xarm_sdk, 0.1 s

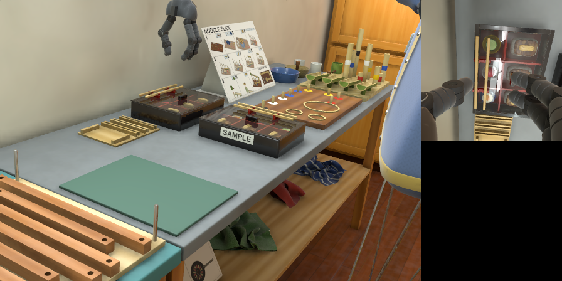R 866 -450 208, 4 0 -100, -98 19 -4, 54, tips 0 -39 177, 15 37 179, -15 37 178. Camera 196 1080 520, 30 -89 -35, -93 -35 8
arm.set_servo_cartesian([866.1, -450.2, 207.7, -177.9, 0.7, -100.7])
arm.set_gripper_position(301)
arm.move_thumb(0.0, -39.2, 177.1)
arm.move_index(15.2, 37.2, 178.6)
arm.move_middle(-15.2, 37.2, 177.9)

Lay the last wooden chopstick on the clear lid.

arm.set_servo_cartesian([864.5, -454.8, 217.7, -179.9, 0.3, -101.2])
arm.set_gripper_position(303)
arm.move_thumb(0.0, -39.6, 177.1)
arm.move_index(15.2, 37.2, 178.5)
arm.move_middle(-15.2, 37.8, 177.7)
